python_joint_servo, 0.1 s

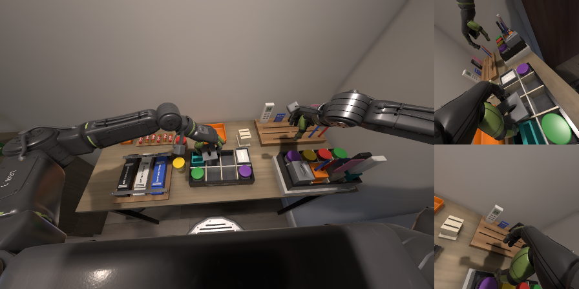R joints 115 76 -123 130 52 -68 78, 427 -319 201, 0 0 -100, 97 -25 0, 57, tips 15 11 125, 24 83 126, 6 83 126, -10 40 66, -22 39 59. L joints 70 36 -85 109 80 -53 -13, 402 9 124, 1 0 -100, -13 99 0, 54, tips 16 -12 125, 23 -81 125, 7 -81 125, -10 -43 56, -22 -42 51. Torso joints 463. Base. Head -3 56. Camera 94 -6 620, 56 -3 -83, -6 -100 0
right.servo_j([2.000, 1.325, -2.143, 2.275, 0.902, -1.191, 1.363])
right.gripper.move(0.057)
right.move_thumb(0.015, 0.011, 0.125)
right.move_index(0.024, 0.083, 0.126)
right.move_middle(0.006, 0.083, 0.126)
right.move_ring(-0.010, 0.040, 0.066)
right.move_little(-0.022, 0.039, 0.059)
left.servo_j([1.221, 0.626, -1.478, 1.900, 1.394, -0.916, -0.226])
left.gripper.move(0.054)
left.move_thumb(0.016, -0.012, 0.125)
left.move_index(0.023, -0.081, 0.125)
left.move_middle(0.007, -0.081, 0.125)
left.move_ring(-0.010, -0.043, 0.056)
left.move_little(-0.022, -0.042, 0.051)
torso.move(0.463)
base.move(0.000, 0.000, 0.000)
head.move(-0.060, 0.973)

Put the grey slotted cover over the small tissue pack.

right.servo_j([1.998, 1.326, -2.144, 2.275, 0.900, -1.189, 1.364])
right.move_index(0.024, 0.083, 0.125)
right.move_little(-0.021, 0.040, 0.059)
left.servo_j([1.238, 0.461, -1.499, 1.807, 1.372, -0.920, -0.196])
left.gripper.move(0.039)
left.move_thumb(0.015, -0.024, 0.124)
left.move_index(0.023, -0.075, 0.125)
left.move_middle(0.007, -0.075, 0.124)
left.move_ring(-0.010, -0.043, 0.055)
left.move_little(-0.021, -0.041, 0.051)
head.move(-0.060, 0.971)
